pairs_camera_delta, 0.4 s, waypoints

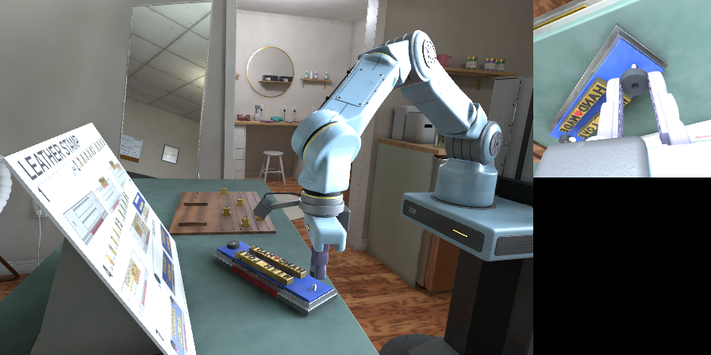R 81 138 542, -3 97 22, 4 22 -97, 23. Base. Camera 312, 4 -98 -21

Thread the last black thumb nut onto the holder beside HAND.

position x=-5 y=+5 z=+0 rotation rx=+0.4 ry=-9.4 rz=-2.0 grip=-23 | base forward=+0 left=+0 turn_left=+0.0
